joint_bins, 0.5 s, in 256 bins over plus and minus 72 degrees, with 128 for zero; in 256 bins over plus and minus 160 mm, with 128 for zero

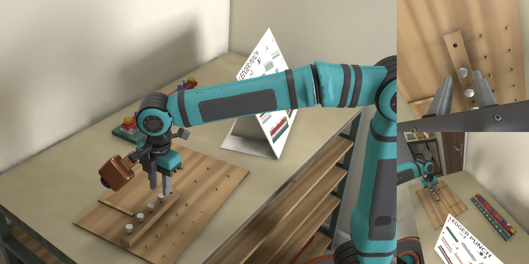R joints -36 -2 105 0 76 -58, 526 337 84, 0 0 -100, -100 -7 0, 32. Base. Camera -143 1001 878, 53 -65 -55, -78 -63 0

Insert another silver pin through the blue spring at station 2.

128 128 128 128 128 128 75 128 128 128
